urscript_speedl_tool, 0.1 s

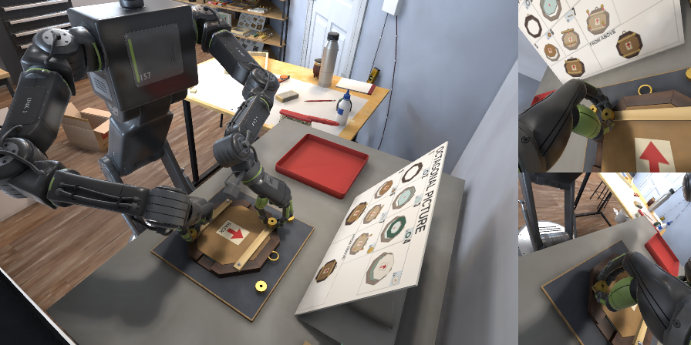R -142 581 469, 1 100 0, 16 0 99, 15, tips 15 32 124, 24 62 125, 5 61 125, -10 43 56, -22 42 51. L 55 582 511, -1 100 -1, -99 -1 12, 16, tips 14 -30 124, 24 -61 125, 7 -61 125, -10 -43 56, -22 -42 51. Base. Camera 632, 2 64 77, 100 -4 0

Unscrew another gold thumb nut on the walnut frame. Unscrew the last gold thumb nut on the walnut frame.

speedl(in_tool([0.000, 0.000, 0.000, -0.01, 0.01, -1.04]), a=5) # right
rq_move(254) # right
set_thumb([0.000, 0.000, 0.000]) # right
set_index([0.000, 0.000, 0.000]) # right
set_middle([0.000, 0.000, 0.000]) # right
set_ring([0.000, 0.000, 0.000]) # right
set_little([0.000, 0.000, 0.000]) # right
speedl(in_tool([0.001, 0.001, -0.009, -0.01, 0.00, -0.96]), a=5) # left
rq_move(252) # left
set_thumb([0.000, 0.000, 0.000]) # left
set_index([0.000, 0.000, 0.000]) # left
set_middle([0.000, 0.000, 0.000]) # left
set_ring([0.000, 0.000, 0.000]) # left
set_little([0.000, 0.000, 0.000]) # left
set_base([0.000, 0.000, 0.00])
